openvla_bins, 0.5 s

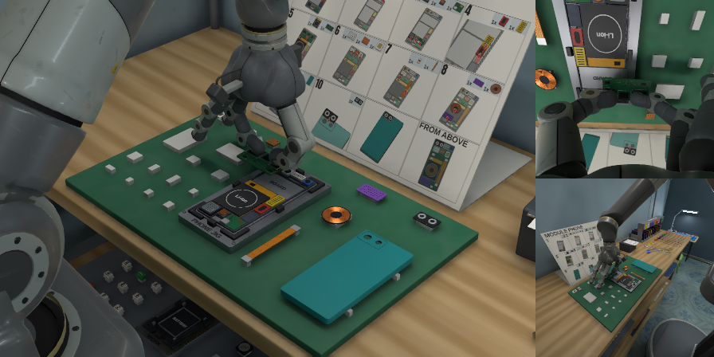R -1 -32 1205, 2 83 56, -70 -39 60, 17, tips 0 -22 158, 30 114 165, 0 18 160, -30 114 165. Base. Camera 692, -2 -83 -55

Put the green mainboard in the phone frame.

144 148 113 128 128 128 21 128 128 128 128 128 128 128 128 128 128 128 128 128 128 128
